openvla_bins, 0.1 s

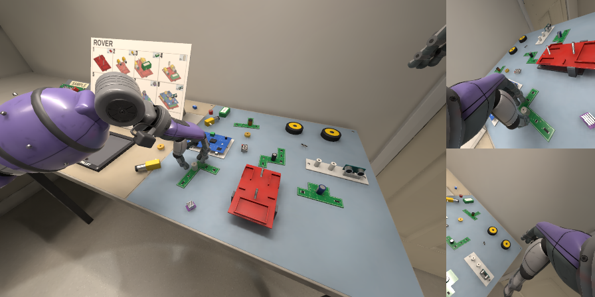R 366 -128 262, 0 76 65, 9 -65 76, 96, tips 15 -12 123, 21 106 124, 4 106 125, -13 107 122. L -79 34 433, 0 76 65, -79 40 -47, 29, tips 15 -24 124, 24 -69 125, 6 -69 125, -10 -40 66. Head 5 41. Camera 341, 0 -76 -65

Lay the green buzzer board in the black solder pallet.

128 128 128 128 128 128 255 128 128 128 128 128 128 128 128 128 128 128 128 128 130 130 128 128 128 59 128 128 128 128 129 128 128 129 128 128 128 128 128 128
